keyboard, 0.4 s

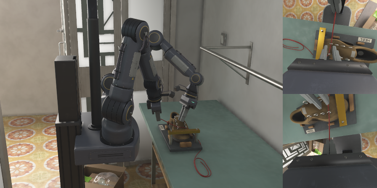R 90 605 1519, 16 94 30, 1 30 -95, 1. L 213 615 1537, -34 92 -18, -22 11 97, 16. Base. Camera 1535, 0 30 95, 100 0 0

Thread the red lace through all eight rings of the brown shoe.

R> a18 r13 s2 e2 j1 x1 L> a52 r12 w3 k12 q7 l3
